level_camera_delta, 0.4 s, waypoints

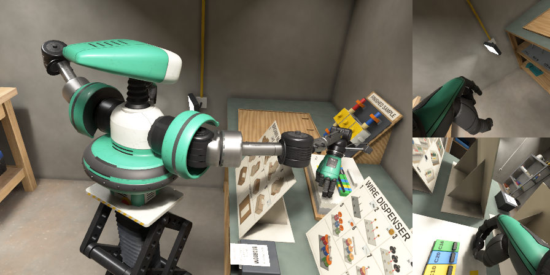R 479 726 896, 1 100 0, -50 0 -86, 23, tips 14 27 124, 24 64 125, 7 66 125, -11 43 56, -22 42 51. L -235 576 1332, 1 100 0, 2 0 -100, 38, tips 15 -10 124, 16 -83 126, 7 -44 74, -10 -41 66, -21 -39 59. Base. Camera 826, 1 49 87, 100 -3 0

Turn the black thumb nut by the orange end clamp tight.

R500500500500500500516t501491500i500509501m500508500r500498504l501498505 L500500500500500500501t499500500i500499500m500500500r500500500l501500500 B500500500
